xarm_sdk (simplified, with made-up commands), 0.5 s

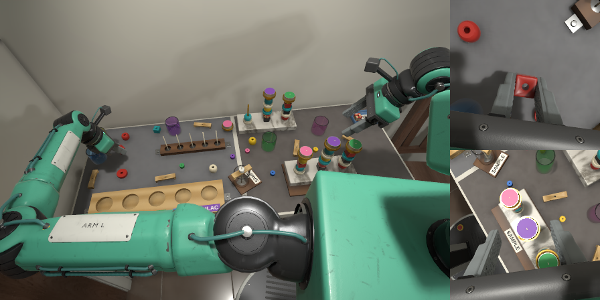R 439 15 270, 6 49 -87, 99 -13 0, 61. L 410 740 67, 31 -20 -93, -56 -83 0, 23. Base. Camera -59 250 788, 57 13 -81, 15 -99 -4
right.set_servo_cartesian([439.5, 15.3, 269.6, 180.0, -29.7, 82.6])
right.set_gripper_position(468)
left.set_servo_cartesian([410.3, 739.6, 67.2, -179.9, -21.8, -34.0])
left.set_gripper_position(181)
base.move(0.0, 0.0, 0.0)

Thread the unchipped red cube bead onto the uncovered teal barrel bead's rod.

right.set_servo_cartesian([439.6, 15.4, 269.5, 180.0, -29.7, 82.6])
left.set_servo_cartesian([450.3, 662.9, 124.8, -179.8, -21.6, -42.2])
left.set_gripper_position(80)
base.move(0.0, -0.1, 0.0)
